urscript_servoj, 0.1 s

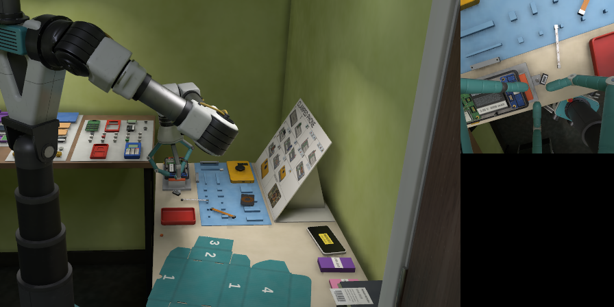R joints 40 47 -60 111 -129 95 62, 408 -183 840, 5 -11 -99, -99 12 -6, 34, tips 0 -23 168, 20 12 167, -20 11 167. Torso joints 461. Base. Camera -912 -1261 1677, 77 50 -39, 56 -82 4
servoj([0.7057, 0.8116, -1.0528, 1.9329, -2.2596, 1.6643, 1.0769])
rq_move(206)
set_thumb([0.000, -0.023, 0.168])
set_index([0.020, 0.012, 0.167])
set_middle([-0.020, 0.011, 0.167])
set_torso([0.461])
set_base([0.000, 0.000, 0.0000])

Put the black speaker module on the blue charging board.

servoj([0.7193, 0.8349, -1.0952, 1.9622, -2.2765, 1.6243, 0.9094])
rq_move(205)
set_index([0.020, 0.012, 0.168])
set_middle([-0.021, 0.011, 0.167])
set_base([0.000, 0.000, 0.0001])
